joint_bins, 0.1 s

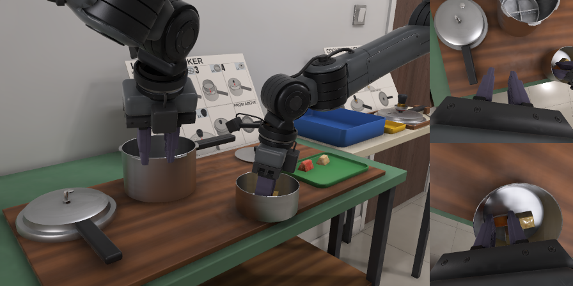R joints -1 19 -75 94 6 -69 -142, 168 16 838, 13 8 -99, 53 -85 0, 26. L joints 34 69 -121 132 34 -51 -128, 194 229 976, 40 -15 -91, -35 -94 0, 28. Torso joints 651. Base. Camera -297 503 1172, 75 -59 -31, -62 -79 1

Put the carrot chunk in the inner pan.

128 128 128 128 128 128 128 111 128 128 128 128 128 128 128 77 128 128 128 128
